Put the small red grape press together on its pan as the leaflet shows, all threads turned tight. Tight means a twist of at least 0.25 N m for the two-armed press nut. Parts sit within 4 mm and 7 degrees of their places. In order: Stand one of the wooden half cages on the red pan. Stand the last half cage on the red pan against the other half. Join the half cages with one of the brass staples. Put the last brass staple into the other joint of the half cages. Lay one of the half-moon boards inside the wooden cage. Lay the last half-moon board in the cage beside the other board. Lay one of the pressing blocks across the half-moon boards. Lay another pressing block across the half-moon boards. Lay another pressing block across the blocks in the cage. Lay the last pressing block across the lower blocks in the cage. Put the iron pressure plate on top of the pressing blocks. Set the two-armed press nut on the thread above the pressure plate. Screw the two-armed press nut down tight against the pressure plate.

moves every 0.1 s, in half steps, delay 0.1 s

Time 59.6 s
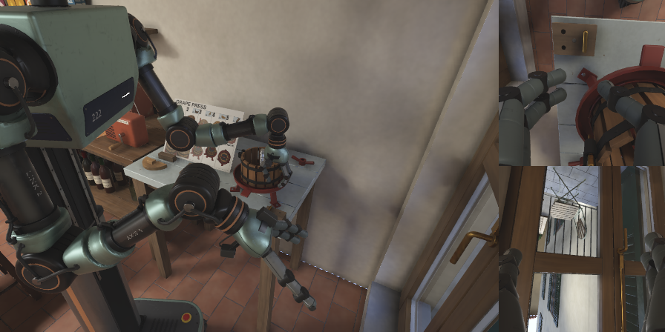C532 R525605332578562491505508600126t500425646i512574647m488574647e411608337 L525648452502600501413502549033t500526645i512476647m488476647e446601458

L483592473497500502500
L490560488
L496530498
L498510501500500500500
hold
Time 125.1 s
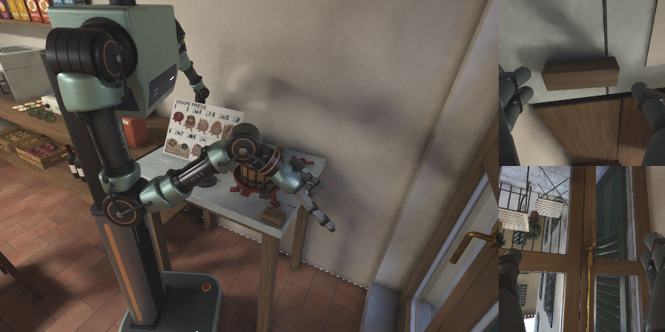C532 R544604373578562491505508600126t500425646i512574647m488574647e430608378 L423671631480597515434498425108t500563645i512439647m488438647e413550580

hold
L499498498500498500500
hold
L499500498
L499506498
L499516498
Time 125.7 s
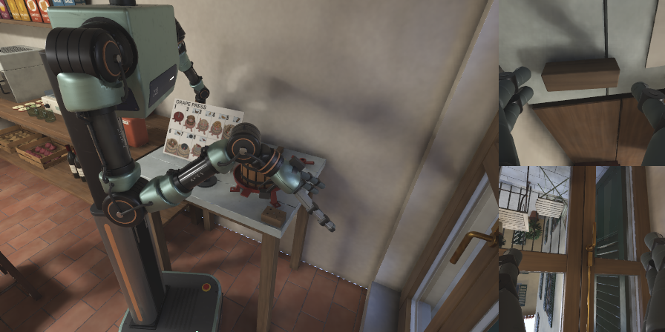C532 R544604373578562491505508600126t500425646i512574647m488574647e430608378 L423671631479597515434497425108t500563645i512439647m488438647e413551580

L499524498
L499526498
L499520498
L498512497
hold
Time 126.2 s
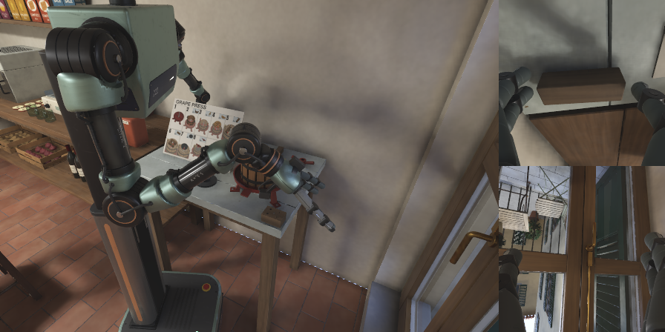C532 R544604373578562491505508600126t500425646i512574647m488574647e430608378 L424677631479597515434497425108t500563645i512439647m488438647e411561576

hold
hold
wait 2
L500498496
L501498494
hold
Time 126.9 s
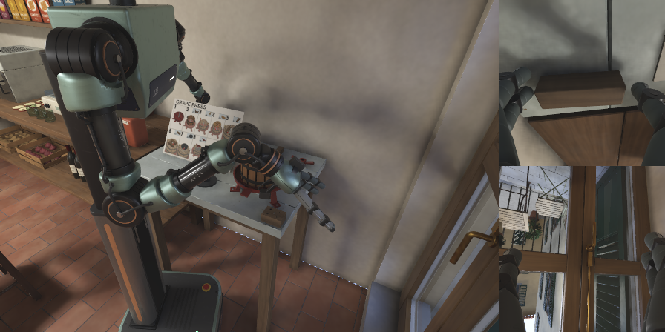C532 R544604373578562491505508600126t500425646i512574647m488574647e430608378 L424678631479597515434497425108t500563645i512439647m488438647e411561576

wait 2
Lt500492500m500511501
hold
Lm500510501
Lm500508500
Lt500494500m500508500
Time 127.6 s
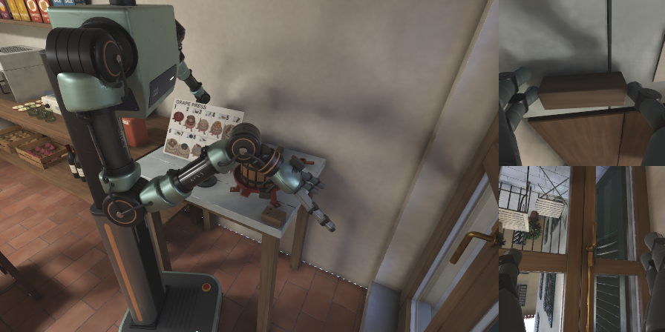C532 R544604373578562491505508600126t500425646i512574647m488574647e430608378 L424678631479597515434497425097t500557645i512439647m488447648e411561576

hold
Lt500492500m500507500
Lt500491500
Lt500490500
hold
hold
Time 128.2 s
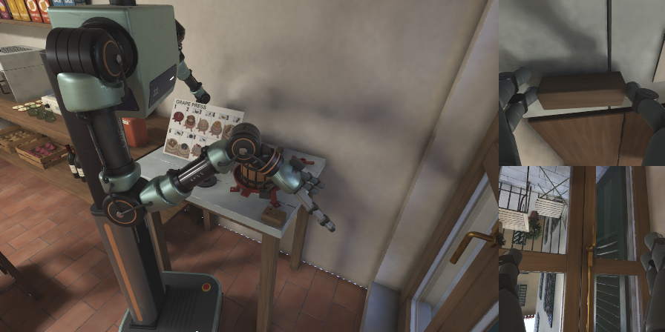C532 R544604373578562491505508600126t500425646i512574647m488574647e430608378 L424678631479597515434497425095t500554645i512439647m488446647e411561576

L499494498
L500490500
L506482501500502500500
L511478498501504502500
L525474491502508503500
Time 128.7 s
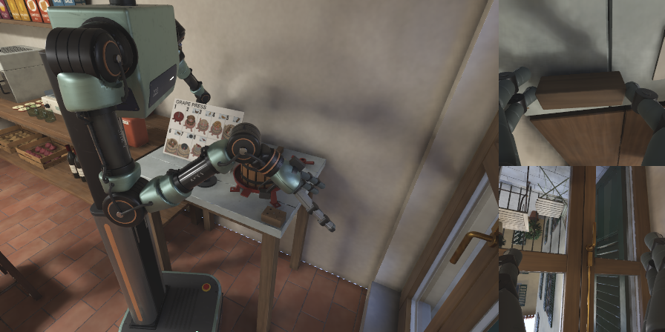C532 R544604373578562491505508600126t500425646i512574647m488574647e430608378 L424676631479597515434497425094t500553645i512439647m488445647e411559577

L542474480500514504500
L561476465500520507500
L578478452500526507500
L597476440500530507500
L607474433500532507500
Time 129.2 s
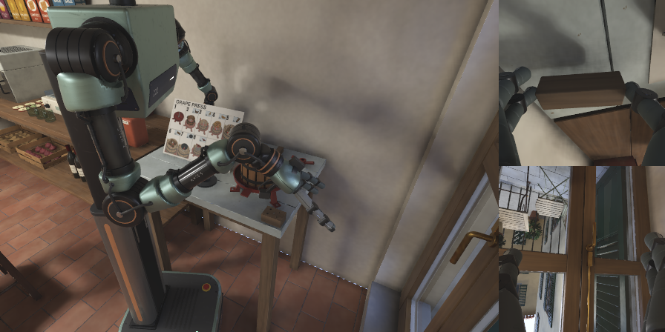C532 R544604373578562491505508600126t500425646i512574647m488574647e430608378 L438671625477596519423494436094t500553645i512439647m488445647e417551581

L618470431499530506500
L614466436498528504500
L612462437497526502500
L612456437494526502500
L607452433491526504500
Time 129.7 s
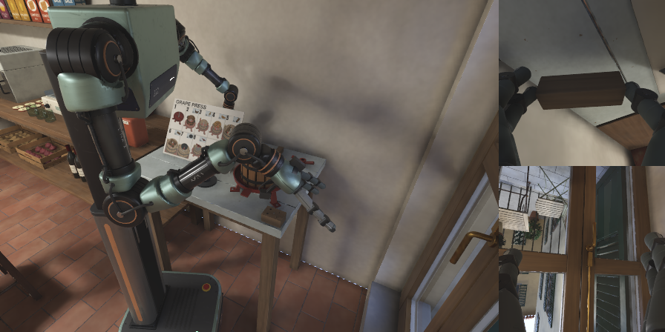C532 R544604373578562491505508600126t500425646i512574647m488574647e430608378 L471662607479595523409489461094t500553645i512439647m488445647e424557580

L602448429489526505500
L600446423486530504500
L591446420485532503500
L585444414485538503500
L580444410488544503500
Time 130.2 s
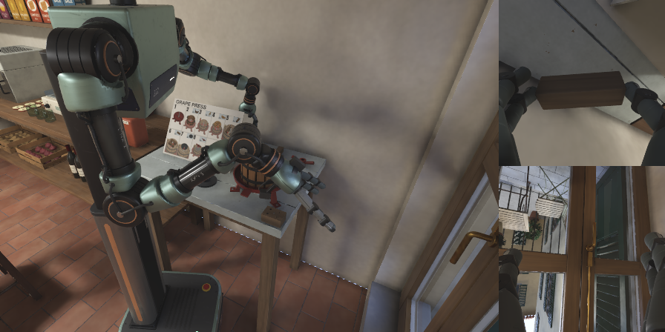C532 R544604373578562491505508600126t500425646i512574647m488574647e430608378 L498649588481597517402483489094t500553645i512439647m488445647e434572572

L576444401491552501500
L567448393496560498500
L553454383506570494500
L540460374512578490500
L524462371515584486500
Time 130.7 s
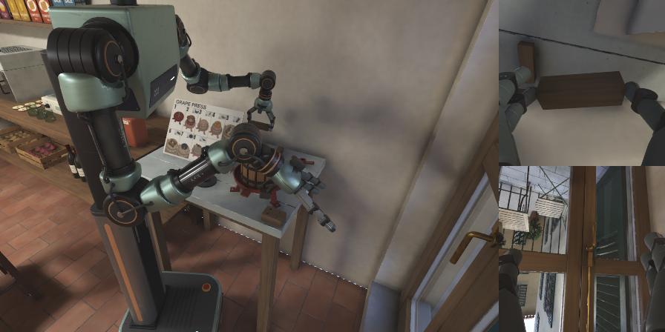C532 R544604373578562491505508600126t500425646i512574647m488574647e430608378 L517636561493597523411484542094t500553645i512439647m488445647e443590555

L511460366515588486500
L505454371512590492500
L506450377506592498500
L511452376501590502500
L515458376498588501500
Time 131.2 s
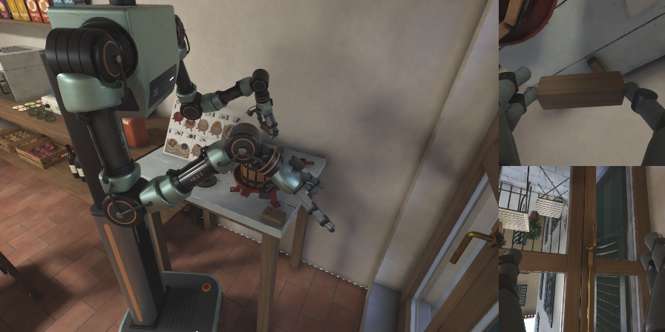C532 R544604373578562491505508600126t500425646i512574647m488574647e430608378 L522626530519594526459483590094t500553645i512439647m488445647e440604530

L511472374493584497500
L503490379491580497500
L487514399487578501500
L477530427487572509500
L475538461489552509500
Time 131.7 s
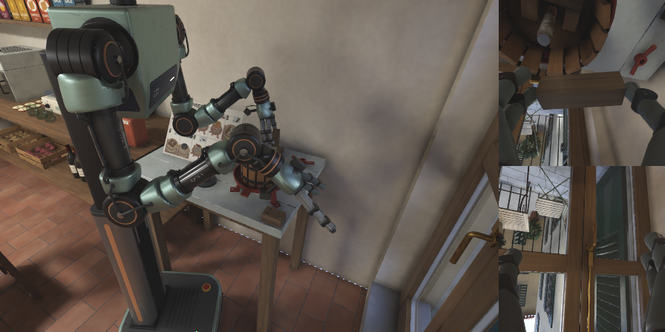C532 R544604373578562491505508600126t500425646i512574647m488574647e430608378 L524621498531595500532490594094t500553645i512439647m488445647e439608500

L481536481493534507500
L486530490495520503500
L493522493497510502500
L495514496498504501500
L496508498
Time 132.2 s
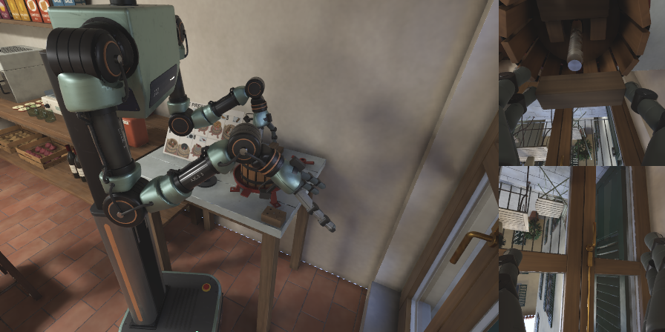C532 R544604373578562491505508600126t500425646i512574647m488574647e430608378 L520630491523596486559498581094t500553645i512439647m488445647e435609503

L496502500
hold
L499498503
hold
L498498501
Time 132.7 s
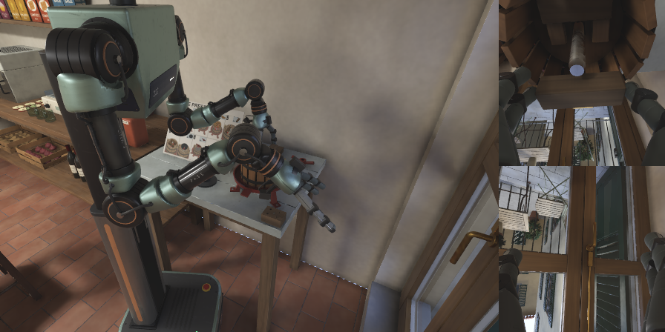C532 R544604373578562491505508600126t500425646i512574647m488574647e430608378 L520631491523596486559498581094t500553645i512439647m488445647e434609503

L494500502501502502500
L492504503
L494506502
L496506500502500499500
L497508499
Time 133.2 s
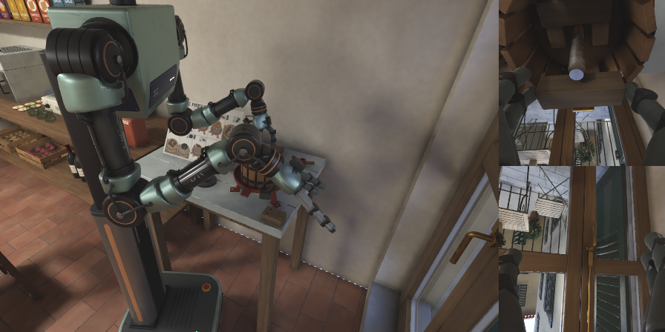C532 R544604373578562491505508600126t500425646i512574647m488574647e430608378 L519633492522596486560498580094t500553645i512439647m488445647e434609503

L498512501499500498500
L497516502498500497500
L497522502497500495500
L496530500496500493500
L496536500496500493500
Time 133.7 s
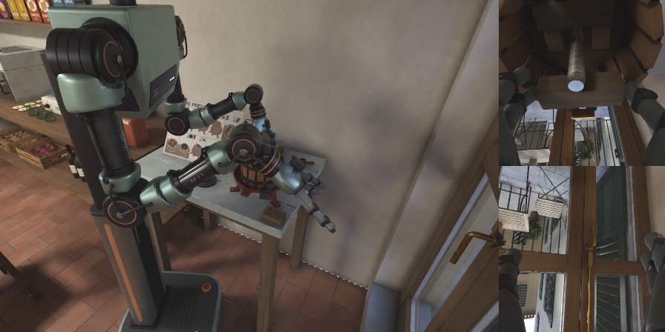C532 R544604373578562491505508600126t500425646i512574647m488574647e430608378 L519637492524596485560497580094t500553645i512439647m488445647e431609504

L497540499496500493500
L502540499497500492500
L502540499498500494500
L500540500498500497500
L500534500501500502500
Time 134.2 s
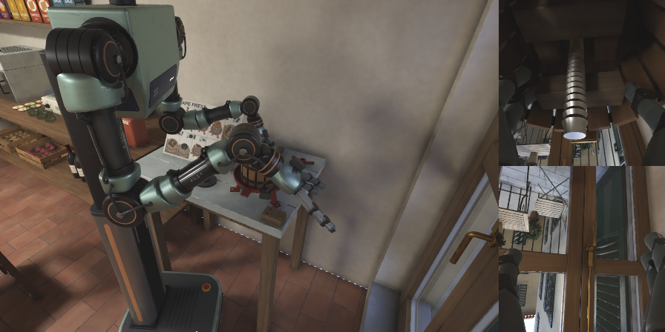C532 R544604373578562491505508600126t500425646i512574647m488574647e430608378 L520648491530594482560496580094t500553645i512439647m488445647e424609507

L500526500505500508500
L501516497508500512500
L501510497508500512500
hold
L498502501500500504500
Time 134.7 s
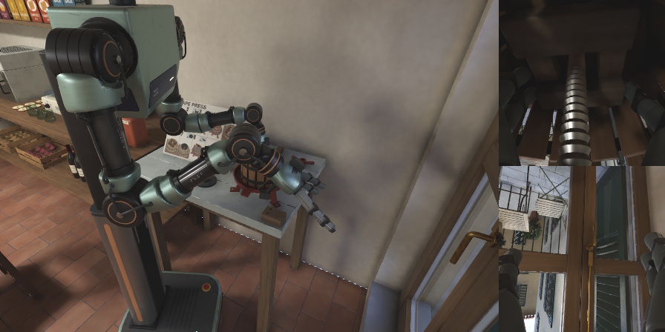C532 R544604373578562491505508600126t500425646i512574647m488574647e430608378 L520654491523596486560497580094t500553645i512439647m488445647e427609503

hold
hold
hold
hold
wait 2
L498500501
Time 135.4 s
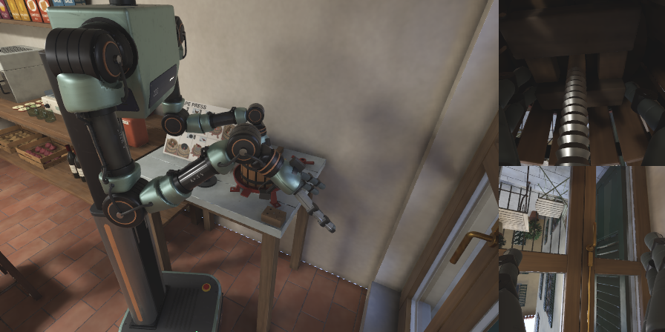C532 R544604373578562491505508600126t500425646i512574647m488574647e430608378 L520655491522597487560498580094t500553645i512439647m488445647e428609503

L499500503
hold
hold
hold
hold
